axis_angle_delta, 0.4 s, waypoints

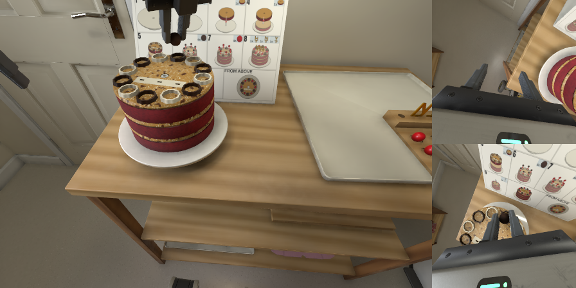R 523 139 219, 37 28 -88, 61 -80 0, 22. L 372 421 182, 25 7 -97, 26 -97 0, 68. Base. Camera 118 9 355, 66 8 -74, 11 -99 0

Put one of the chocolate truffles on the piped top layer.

right position: 0.0 0.0 -0.6; rotation: 0.09 -0.98 -0.18 0.2; gripper: 2.0
left position: 0.0 0.0 0.0; rotation: -0.78 -0.63 0.03 0.8
base: 0.0 0.0 0.0
